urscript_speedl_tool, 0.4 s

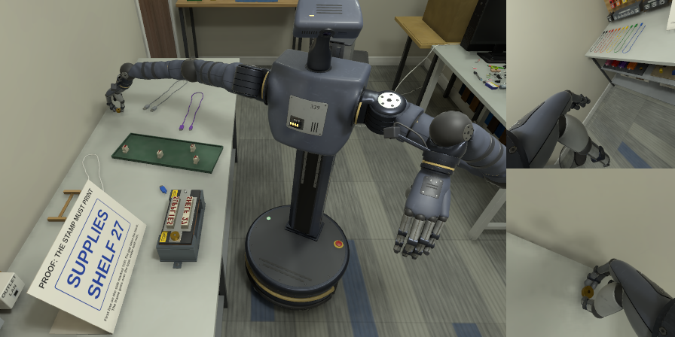R -644 856 1361, 1 100 -1, -96 1 27, 21, tips 15 30 124, 24 66 125, 7 66 125, -10 41 66, -22 39 60. L 322 576 441, 0 100 0, 44 0 90, 96, tips 15 12 123, 21 -106 124, 4 -106 125, -12 -107 122, -28 -104 102. Base. Camera 1690, 0 67 74, 100 0 0

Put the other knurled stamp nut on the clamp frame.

speedl(in_tool([0.000, 0.000, 0.000, 0.00, 0.00, 0.00]), a=5) # right
rq_move(254) # right
set_thumb([0.007, 0.063, -0.029]) # right
set_index([-0.005, -0.032, -0.012]) # right
set_middle([-0.002, -0.029, -0.014]) # right
set_ring([0.000, 0.000, -0.008]) # right
set_little([0.002, 0.000, -0.008]) # right
speedl(in_tool([0.000, 0.000, 0.000, 0.00, 0.00, 0.00]), a=5) # left
rq_move(0) # left
set_thumb([0.000, 0.000, 0.000]) # left
set_index([0.000, 0.000, 0.000]) # left
set_middle([0.000, 0.000, 0.000]) # left
set_ring([0.000, 0.000, 0.000]) # left
set_little([0.000, 0.000, 0.000]) # left
set_base([0.000, 0.000, 0.000])
